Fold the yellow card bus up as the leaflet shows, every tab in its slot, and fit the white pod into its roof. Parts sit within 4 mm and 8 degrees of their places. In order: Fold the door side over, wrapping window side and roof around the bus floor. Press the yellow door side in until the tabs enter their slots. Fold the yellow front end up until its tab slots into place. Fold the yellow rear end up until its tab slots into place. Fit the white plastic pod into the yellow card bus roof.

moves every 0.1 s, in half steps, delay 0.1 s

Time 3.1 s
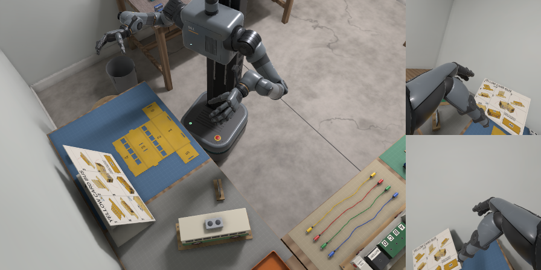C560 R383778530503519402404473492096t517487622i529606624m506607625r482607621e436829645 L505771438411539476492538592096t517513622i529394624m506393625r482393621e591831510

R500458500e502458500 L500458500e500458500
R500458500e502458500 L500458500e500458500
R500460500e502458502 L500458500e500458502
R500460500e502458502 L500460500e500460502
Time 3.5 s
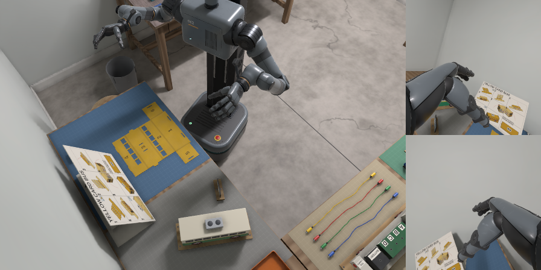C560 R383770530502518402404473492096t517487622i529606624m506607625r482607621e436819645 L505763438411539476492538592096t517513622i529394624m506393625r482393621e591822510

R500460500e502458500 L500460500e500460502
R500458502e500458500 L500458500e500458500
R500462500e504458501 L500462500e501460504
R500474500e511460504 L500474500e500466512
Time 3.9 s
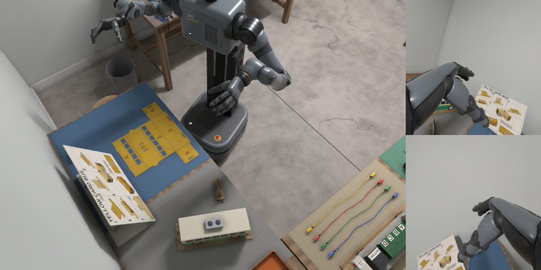C560 R383762530502519402404473492096t517487622i529606624m506607625r482607621e436810645 L505755438411539476492538592096t517513622i529394624m506393625r482393621e591813510

R500488500e509476505 L500488500e499482510
Re502494502
L500500500
hold
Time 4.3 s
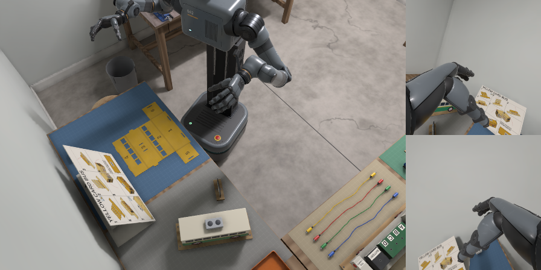C560 R383760530502519402404473493096t517487622i529606624m506607625r482607621e437807646 L505753438411539476492538592096t517513622i529394623m506393625r482393621e591811512

hold
hold
B500500504
B500500511
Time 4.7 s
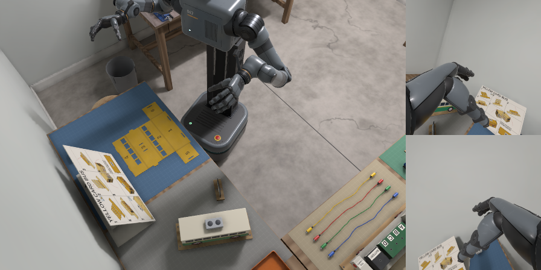C560 R383760530503518402404473492096t517487622i529606624m506607625r482607621e437807645 L505753438411539476491538592096t517513622i529394623m506393625r482393621e591811512

B500500521
L502500500 B500500530
R502500498 L504500499 B500500538
B500500545
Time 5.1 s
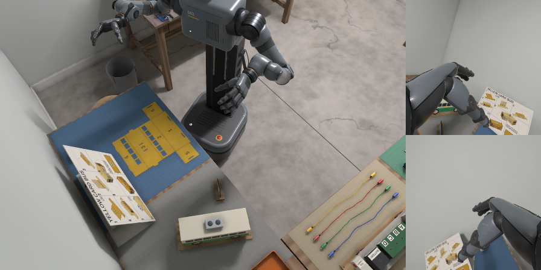C560 R388760517512519402405473483096t517487622i529606624m506607625r482607621e432807639 L519753438414539467483538591096t517513622i529394623m506393625r482393621e596811519

B500500552
B500500558
B500500564
R502498500 L502500502 B500500569
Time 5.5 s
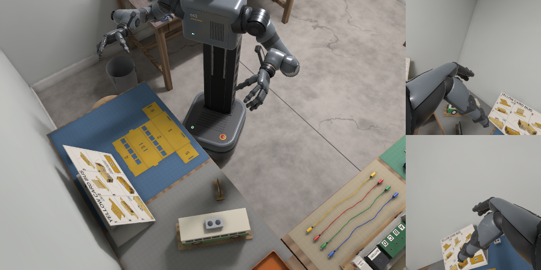C560 R400760499527519405409473469096t517487622i529606623m506607625r482607621e423807625 L541753441420539454469538587096t517513622i529394623m506393625r482393621e605811534

B500500574
B500500578
B500500581
R500500500 B500500584
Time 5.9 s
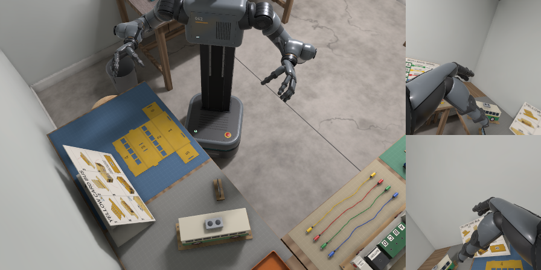C560 R421760476548519414418473449096t517487622i529606623m506607625r482607621e416808603 L572753451432539437450538578096t517513622i529394623m506393625r482393621e614811557

B500500584
B500500585
B500500584
B500500582
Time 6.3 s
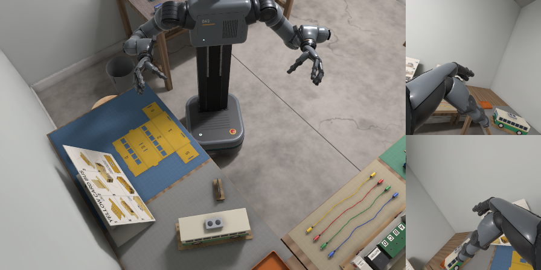C560 R451760456568519429434473430096t517487622i529606623m506607625r482607621e413808579 L603753470450539423432538563096t517513622i529394623m506393625r482393621e617811583

B500500579
L500498500 B500500575
B500500571
B500500565
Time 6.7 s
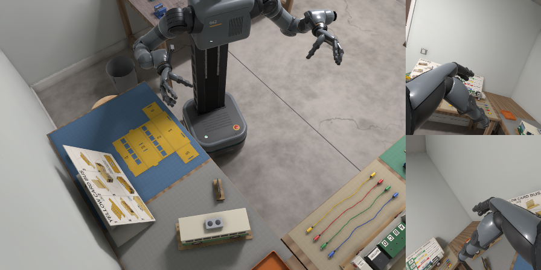C560 R480760446582519446451473417096t517487622i529606624m506607625r482607621e416808557 L625753494469539413420538546096t517513622i529394623m506393625r482393621e614811606

B500500560
B500500553
B500500545
R498500500 L498500498 B500500538
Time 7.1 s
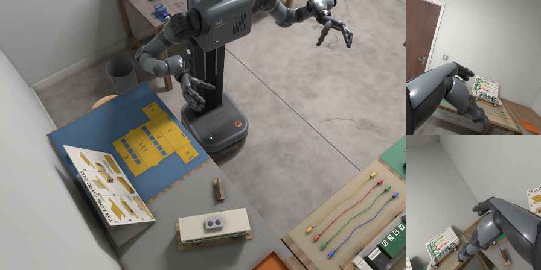C560 R503760443590519460465473410096t517487622i529606624m506607625r482607621e422808542 L638753513483538409413538532096t517513622i529394623m506393625r482393621e608811623

B500500530
B500500522
R498500500 L500500498 B500500513
B501500505
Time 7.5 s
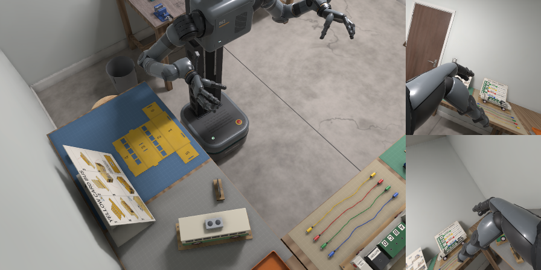C560 R512760442592519466472473408096t517487622i529606623m506607625r482607621e425807535 L643753522490538408411538526096t517513622i529394624m506393625r482393621e605811629

R498500498 B506500500
B516500499
B527500499
B537500500
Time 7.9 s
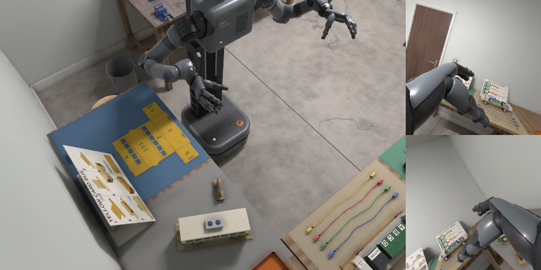C560 R516760436592518466472473408096t517487622i529606623m506607625r482607621e428807530 L647753516490538408411539526096t517513622i529394623m506393625r482393621e609811624

B545500500
B553500500
L500500498 B559500500
B564500500
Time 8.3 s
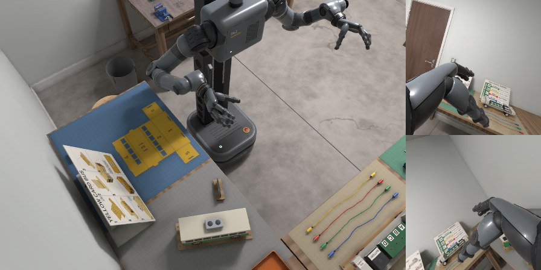C560 R530760417592518466472473408096t517487622i529606624m506607625r482607621e441807512 L661753497490538408411538526096t517513622i529394624m506393625r482393621e622811606

B566500500
B568500500
B567500501
B565500501
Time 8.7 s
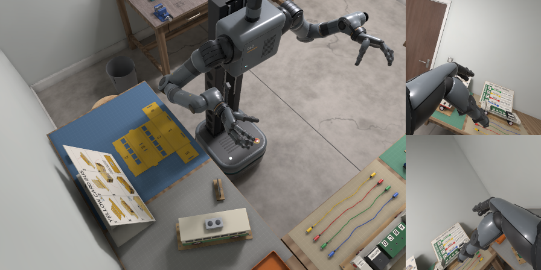C560 R546760395592519466472473408096t517487622i529606624m506607625r482607621e458807489 L676753475490539408411538526096t517513622i529394623m506393625r482393621e639811583

B561500501
B555500500
B547500500
R497498505 B539500500
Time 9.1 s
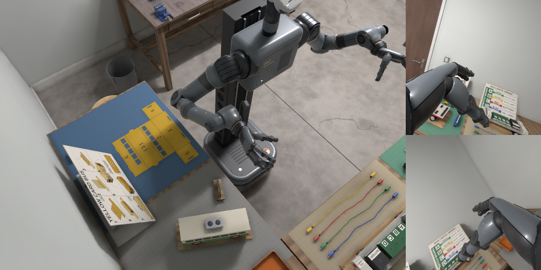C560 R560761376592519466472473408096t517487622i529606623m506607625r482607621e472807469 L691754456490539408411538526096t517513622i529394623m506393625r482393621e653811563

B529500500
B519500500
hold
B501500497
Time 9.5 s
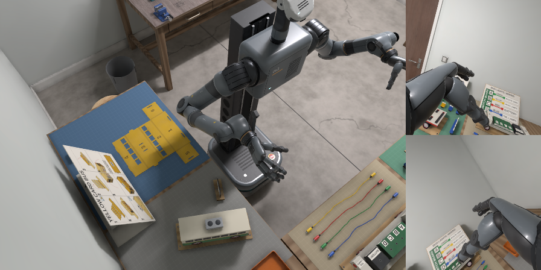C560 R566761368592519466472473408096t517487622i529606623m506607625r482607621e477807462 L696754448490539408411538526096t517513622i529394623m506393625r482393621e658811556

B499500491
B500500483
B500500476
L501502494 B500500470
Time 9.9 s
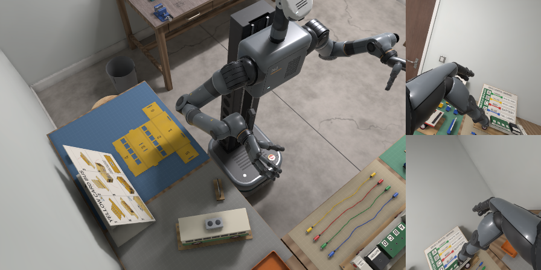C560 R558760369590519462467473410096t517487622i529606624m506607625r482607621e475807466 L692753442485539409413538530096t517513622i529394623m506393625r482393621e660811552

R498500498 B500500464
R496498503 B500500458
B500500451
B500500446
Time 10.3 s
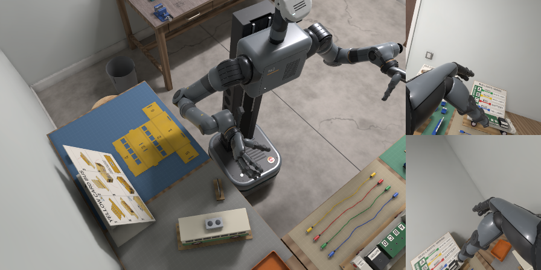C560 R542760371586518452457473414096t517487622i529606624m506607625r482607621e471807477 L684753429475538411417538540096t517513622i529394623m506393625r482393621e665811540

L499500496 B500500441
R498500500 B500500437
B500500432
B500500428
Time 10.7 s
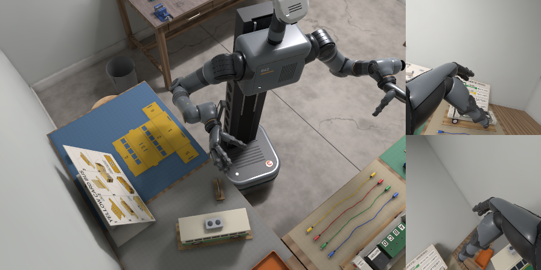C560 R517760378575519437442473423096t517487622i529606624m506607625r482607621e467807496 L667753407459539417426538555096t517513622i529394623m506393625r482393621e669811521

B500500424
B500500421
B500500418
B500500416
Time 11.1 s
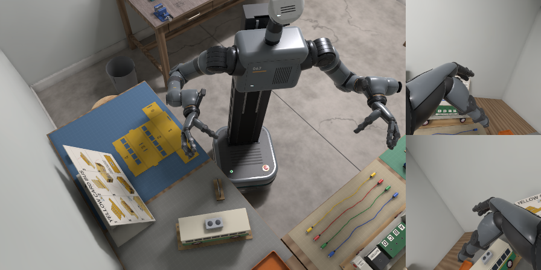C560 R484760395556519419424473441096t517487622i529606623m506607625r482607621e466807519 L637753384439539431443538572096t517513622i529394624m506393625r482393621e669811496

B500500414
B500500413
R498500500 B500500413
B500500414
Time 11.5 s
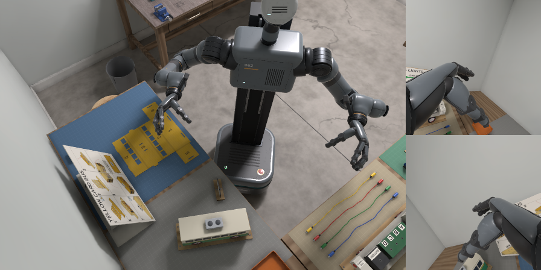C560 R461760416536519409413473460096t517487622i529606623m506607625r482607621e472807543 L607753371425539447460538583096t517513622i529394623m506393625r482393621e663811470

B500500415
B500500416
B500500418
B500500420
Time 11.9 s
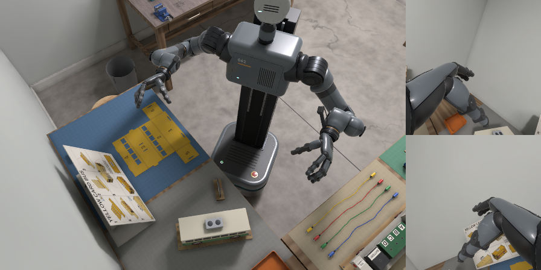C560 R441760444513519403405473483096t517487622i529606623m506607625r482607621e484807565 L572753365414539467482538591096t517513622i529394623m506393625r482393621e650811447

B500500424
R502500500 B500500427
B500500431
B500500436
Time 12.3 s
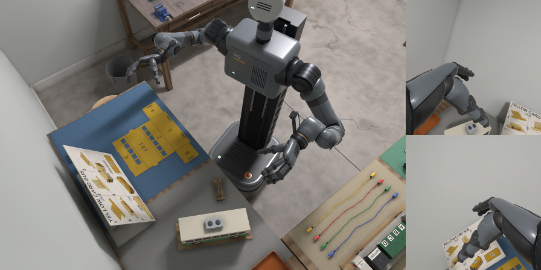C560 R429760476489518402404473506096t517487622i529606623m506607625r482607621e498807581 L537753367408539489505538592096t517513622i529394624m506393625r482393621e635811430

B500500441
B500500447
L502500500 B500500453
R500500498 B500500458
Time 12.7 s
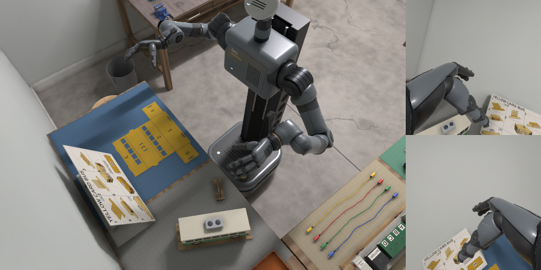C560 R426760495475518405406473519096t517487622i529606623m506607625r482607621e511807591 L518753373408539501517538591096t517513622i529394623m506393625r482393621e621811420

B500500464
B500500471
B500500478
R502500498 L502500500 B500500484
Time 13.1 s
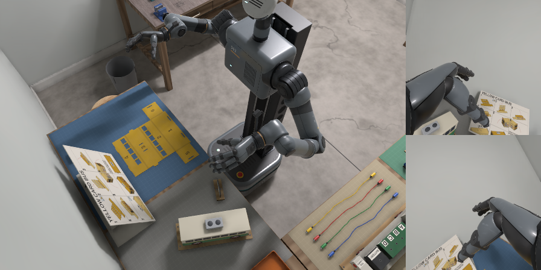C560 R425760508467518408408473528096t517487622i529606623m506607625r482607621e519807596 L505753377408539510526538589096t517513622i529394624m506393625r482393621e613811415

L504500497 B500500491
hold
hold
hold
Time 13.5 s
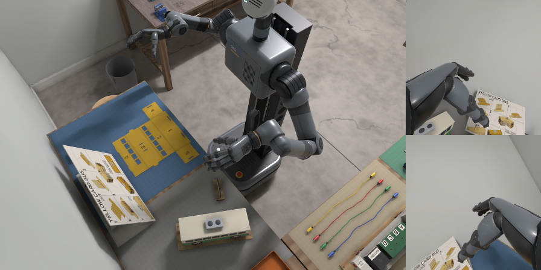C560 R426760510465519408408473530096t517487622i529606623m506607625r482607621e520807596 L504753378408538512527538588096t517513622i529394623m506393625r482393621e611811414

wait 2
Rm500496500
Rm500476498r501485501
Rm500449481r504457493
Ri500499500m500444457r505438466
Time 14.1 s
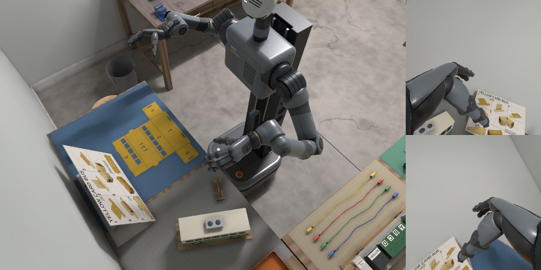C560 R426760510465518408408473529090t517487622i529606624m506582622r484589622e520807596 L504753378408539511527538588096t517513622i529394623m506393625r482393621e611811414

Rm500464456r503450449
Rm500486472r501476457
Rr500495478
R500500502m500498495r500499493
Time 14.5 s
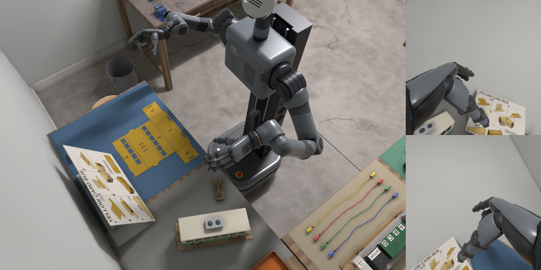C560 R426760510465518408408473529071t517487622i529605624m506544579r487540571e520807596 L504753378408539511527538588096t517513622i529394623m506393625r482393621e611811414

Rt500501500i499496501r500500495 L498500500
R500500498495498495500t500507502i499488502m500500497 L498500502507504503500
R497502494486494490500t500512502i498484499 L498502502517508506500
R494504489475490481500t500514501i499486496 L498504502532516511500
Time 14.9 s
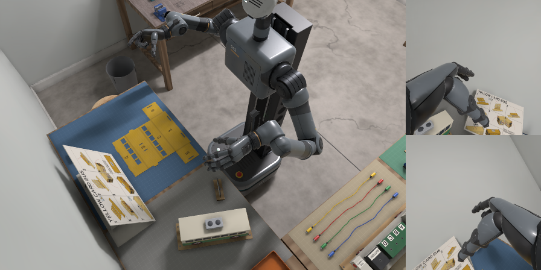C560 R425761509467515407407478529060t517492623i528594625m506544575r487540567e520808596 L503753379408536516529534590096t517513622i529394623m506393625r482393621e611811414

R492506485466486473500i499489490 L497506505547524515500
R491508479454480464500t500506500i499489486 L495508509559530520500
R490508475447476457500i499491489 L494510511570534522500e460528520
R490510473443474454500t500501496i500497493 L492512513576536521500
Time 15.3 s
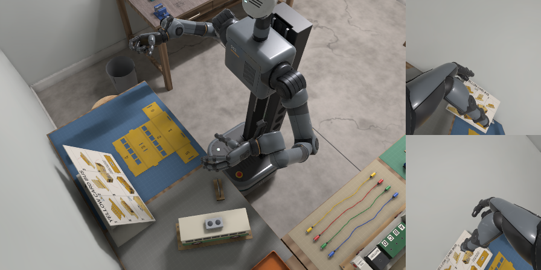C560 R424761505481490402402510518041t517503624i527578611m506544575r487540566e517811592 L503754381412510546546500589096t517513622i529394623m506393625r482393621e605815417

R490512471443474454500t500506492i500498498 L490514516578536521500
R492512471445476454500t500512484e495536450 L490516516580534519500
R494512471447476453500t500511486i500499500 L490516518579532517500
R494514471447474453500t500506498i500496499m500500499 L491516522579532515500
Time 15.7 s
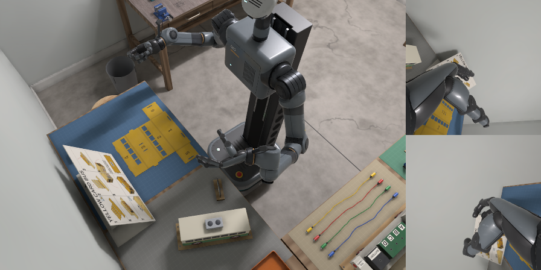C560 R422763499489455411411545488029t517514611i527576609m506544575r487540566e516818582 L501756385428465560569462562096t517513622i529394623m506393625r482393621e598821424

R493514469446474451500t500495503i500500501m500500499 L491518524581532512500
R495514468446474451500t500499500i500499500m500499500 L490518526580532510500
R496514470446476451500t501506496i500496499m500500499r500500499 L490516526582530508500
R495516468448476449500t501513494i499490496m500500497r500500497 L492516527582530506500
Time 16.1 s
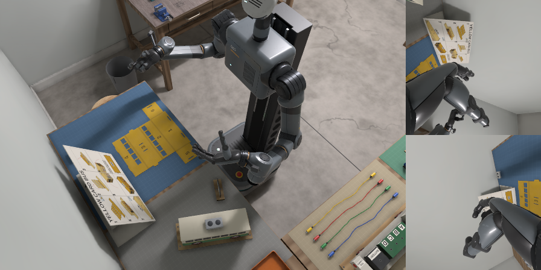C560 R420766492480425437441561447024t518517610i526572608m506544574r487540566e517824570 L499758391446425537583444507096t517513622i529394623m506393625r482393621e594826434

R497514468448474449500t500500497i500502500m500500501r500500501e510514458 L492516529580532506500e509508547
R497512468448474449500t499498499i500504502r500500501e504508475 L492516529579532504500e530500536
R497514468448476449500t499495499i500507502m500500502r500500502e502504486 L492516529581532500500e535498533
R497516468448476449500t500498500i500503501e501502490 L494518531581534498500e519502546
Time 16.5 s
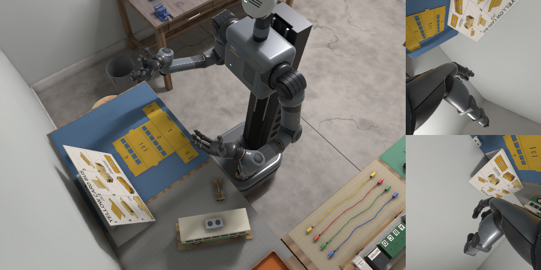C560 R419769487462417460471552419025t517517608i526574609m506543575r487540566e518826563 L498761395452412504580455461096t517513622i529394623m506393625r482393621e598826443

R497516468450476449500e505506481 L495516533581536498500e508504553
R495518468452474446500i500501500 L495516533578536497500
R495518468452474446500 L495516533578536493500
R497518466452474446500 L496516531579538490500
